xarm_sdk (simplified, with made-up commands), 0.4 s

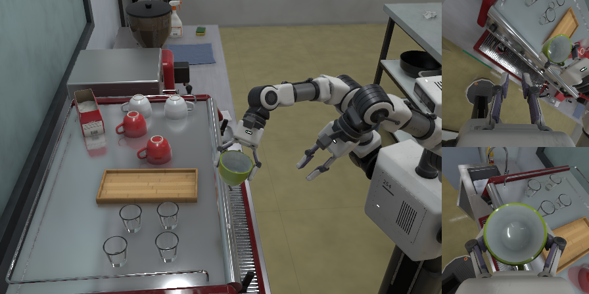R 713 -83 1575, 63 45 -63, 71 -67 23, 85. L 584 60 1650, 45 -25 -86, 22 -90 38, 26. Camera 1115 708 2321, -34 -73 -60, -91 42 1
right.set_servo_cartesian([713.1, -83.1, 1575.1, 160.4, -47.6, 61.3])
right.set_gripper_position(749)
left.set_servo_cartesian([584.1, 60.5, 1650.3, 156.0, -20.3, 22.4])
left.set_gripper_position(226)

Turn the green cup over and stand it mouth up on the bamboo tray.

right.set_servo_cartesian([780.4, -202.4, 1550.9, 174.2, -49.8, 26.8])
right.set_gripper_position(662)
left.set_servo_cartesian([582.1, 60.0, 1651.1, 156.0, -20.3, 22.4])
